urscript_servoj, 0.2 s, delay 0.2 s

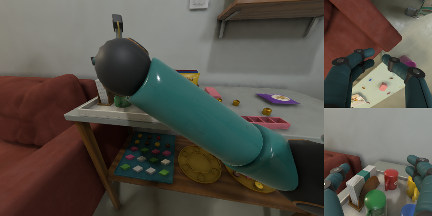R joints 46 12 -38 114 -46 -64 144, 583 -20 169, 100 4 -1, 4 -100 0, 106, tips 0 -62 145, 12 61 147, -12 61 147. L joints 64 101 -28 111 104 -97 48, 419 400 206, 1 0 -100, -97 -24 -1, 13, tips 0 16 146, 12 -14 147, -12 -14 147. Torso joints 415. Base. Head -18 28. Camera 187 -29 193, 84 -27 -47, -31 -95 0
servoj([0.7987, 0.2126, -0.6646, 1.9945, -0.7953, -1.1247, 2.5120]) # right
rq_move(40) # right
set_thumb([0.000, -0.062, 0.145]) # right
set_index([0.012, 0.061, 0.147]) # right
set_middle([-0.012, 0.061, 0.147]) # right
servoj([1.1248, 1.7596, -0.4858, 1.9453, 1.8211, -1.6877, 0.8445]) # left
rq_move(229) # left
set_thumb([0.000, 0.016, 0.146]) # left
set_index([0.012, -0.014, 0.147]) # left
set_middle([-0.012, -0.014, 0.147]) # left
set_torso([0.415])
set_base([0.000, 0.000, 0.0000])
set_head([-0.3158, 0.4891])

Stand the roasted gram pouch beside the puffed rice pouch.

servoj([0.7907, 0.2261, -0.6489, 2.0284, -0.7678, -1.1373, 2.4884]) # right
rq_move(37) # right
set_thumb([0.000, -0.063, 0.145]) # right
set_index([0.012, 0.063, 0.147]) # right
set_middle([-0.012, 0.063, 0.147]) # right
servoj([1.1263, 1.7584, -0.4863, 1.9452, 1.8203, -1.6899, 0.8455]) # left
set_base([0.000, 0.000, -0.0010])
